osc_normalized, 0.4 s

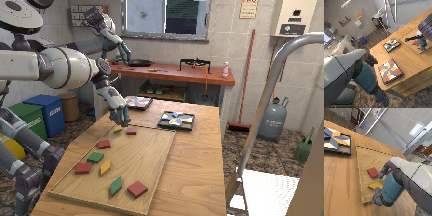R 716 -114 32, 4 -3 -100, 80 -60 5, 20, tips 24 30 133, 25 86 136, 9 55 92. L 550 220 244, 0 0 -100, -100 0 0, 119, tips 22 14 152, 30 -130 154, 6 -130 154. Camera 1055 -839 445, -19 90 -38, 97 22 4

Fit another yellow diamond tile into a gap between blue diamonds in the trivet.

[-0.009, 0.000, -0.062, 0.000, 0.000, 0.000, 0.67, 0.000, 0.000, 0.000, 0.000, 0.000, 0.000, 0.000, 0.000, 0.000, 0.000, 0.000, 0.000, 0.000, 0.000, 0.000, -1.00, 0.000, 0.000, 0.000, 0.000, 0.000, 0.000, 0.000, 0.000, 0.000]
